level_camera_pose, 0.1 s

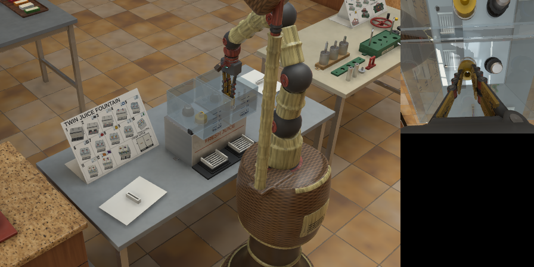R 148 1334 2057, -1 100 0, -67 0 74, 21. Base. Camera 1616, 1 61 79, 100 -1 0
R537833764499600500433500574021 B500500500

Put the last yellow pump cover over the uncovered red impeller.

R537835764499600500433499574011
